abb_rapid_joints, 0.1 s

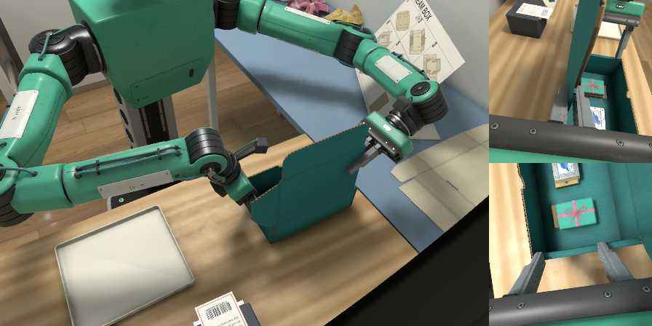R joints 86 36 -83 104 95 -68 -14, 582 -36 887, 7 46 -88, 99 -15 0, 72. L joints 77 38 -63 71 129 -79 -69, 697 145 970, -11 -86 -50, -99 15 -4, 8. Torso joints 497. Base. Camera 1005 -370 1585, -54 40 -74, 59 81 1
T_ROB_R: MoveAbsJ [86.1,35.6,-82.7,103.6,94.8,-68.5,-14.3], vmax, fine, tool0;
T_ROB_R: g_MoveTo 72.2;
T_ROB_L: MoveAbsJ [77.1,37.6,-63.2,70.8,128.7,-79.0,-69.2], vmax, fine, tool0;
T_ROB_L: g_MoveTo 8.0;
Set_torso [497.2];
Set_base [0.0,0.0,0.0];

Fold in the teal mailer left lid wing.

T_ROB_R: MoveAbsJ [85.7,35.2,-83.6,103.5,93.7,-68.5,-14.1], vmax, fine, tool0;
T_ROB_L: MoveAbsJ [76.5,39.0,-62.8,72.8,128.8,-78.8,-68.7], vmax, fine, tool0;
T_ROB_L: g_MoveTo 6.6;
Set_torso [496.3];
Set_base [0.0,0.1,0.0];
